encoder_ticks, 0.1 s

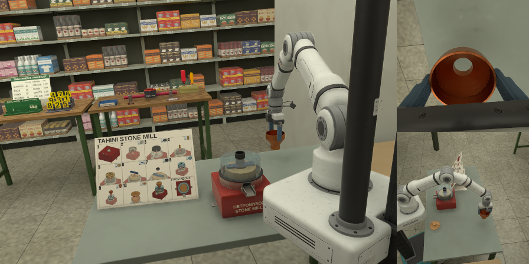R joints 29 57 75 0 48 84, 637 -317 125, 0 0 -100, -93 38 0, 93. Torso joints 589. Base. Camera -403 692 648, 83 -46 -32, -50 -86 -8
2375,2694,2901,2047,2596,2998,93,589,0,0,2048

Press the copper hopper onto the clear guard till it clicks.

2350,2611,3010,2047,2572,3023,83,589,0,0,2048
